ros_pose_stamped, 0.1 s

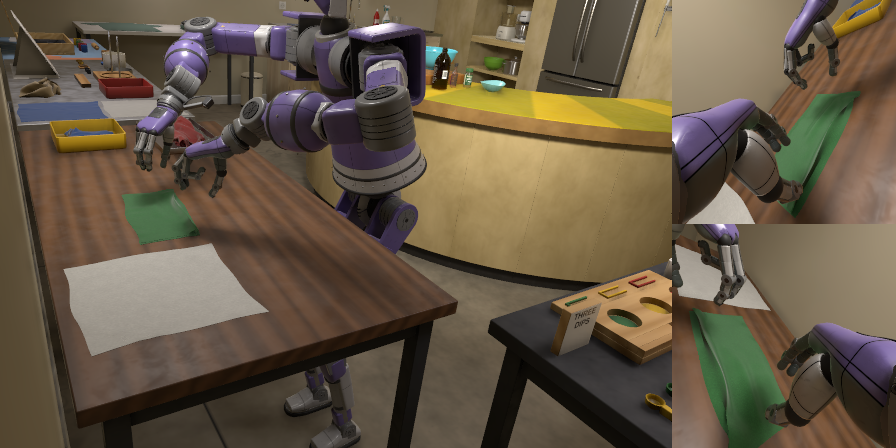R 492 -81 971, 15 11 -98, 76 62 19, 47, tips 15 16 124, 24 78 126, 7 78 126, -10 41 66. L 440 103 972, 17 -11 -98, -78 60 -20, 48, tips 15 -16 124, 23 -79 126, 7 -79 125, -10 -40 66. Base. Camera 757 1195 1409, -48 -77 -41, -87 49 8
right_pose: {position: {x: 0.4918, y: -0.0807, z: 0.9713}, orientation: {x: 0.427, y: 0.899, z: 0.085, w: 0.044}}
right_gripper: {position: 0.0474}
right_thumb: {thumb_x: 0.0150, thumb_y: 0.0156, thumb_z: 0.1243}
right_index: {index_x: 0.0237, index_y: 0.0781, index_z: 0.1257}
right_middle: {middle_x: 0.0067, middle_y: 0.0779, middle_z: 0.1255}
right_ring: {ring_x: -0.0097, ring_y: 0.0406, ring_z: 0.0665}
left_pose: {position: {x: 0.4399, y: 0.1033, z: 0.9723}, orientation: {x: -0.441, y: 0.892, z: -0.088, w: 0.051}}
left_gripper: {position: 0.0480}
left_thumb: {thumb_x: 0.0149, thumb_y: -0.0156, thumb_z: 0.1241}
left_index: {index_x: 0.0235, index_y: -0.0786, index_z: 0.1257}
left_middle: {middle_x: 0.0065, middle_y: -0.0785, middle_z: 0.1254}
left_ring: {ring_x: -0.0098, ring_y: -0.0404, ring_z: 0.0663}
base: {forward: 0.0000, left: 0.0000, turn_left: 0.000}

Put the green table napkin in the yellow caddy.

right_pose: {position: {x: 0.5043, y: -0.0743, z: 0.9709}, orientation: {x: 0.363, y: 0.928, z: 0.071, w: 0.036}}
right_gripper: {position: 0.0476}
right_thumb: {thumb_x: 0.0151, thumb_y: 0.0154, thumb_z: 0.1243}
right_ring: {ring_x: -0.0098, ring_y: 0.0400, ring_z: 0.0660}
left_pose: {position: {x: 0.4439, y: 0.0965, z: 0.9716}, orientation: {x: -0.375, y: 0.923, z: -0.074, w: 0.041}}
left_gripper: {position: 0.0481}
left_middle: {middle_x: 0.0065, middle_y: -0.0783, middle_z: 0.1253}
left_ring: {ring_x: -0.0098, ring_y: -0.0399, ring_z: 0.0659}
base: {forward: 0.0000, left: -0.0001, turn_left: 0.000}
